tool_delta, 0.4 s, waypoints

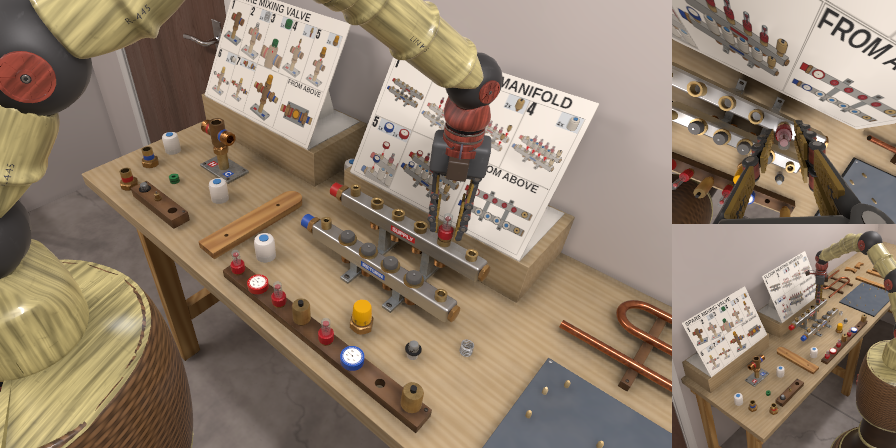R 205 603 710, 0 100 0, 97 0 -26, 33. Base. Camera 760, 0 65 76, 100 0 0

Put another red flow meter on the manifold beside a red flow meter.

R472477442500500485508
